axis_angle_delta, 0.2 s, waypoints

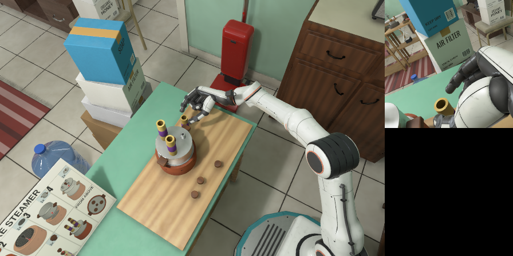R 769 -176 131, 33 77 -55, 91 -40 -1, 28, tips 21 32 177, 22 101 178, 9 62 105, -14 57 94, -30 55 85. Camera 356 289 1090, 32 -38 -87, -82 -57 -5

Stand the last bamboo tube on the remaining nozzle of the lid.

position: 0.4 0.8 -1.3; rotation: 0.48 -0.05 -0.87 0.2; gripper: 2.2; thumb: 0.0 0.5 0.0; index: -0.1 -0.4 0.0; middle: 0.0 -0.1 0.0; ring: 0.0 0.0 -0.1; little: 0.0 0.0 0.0
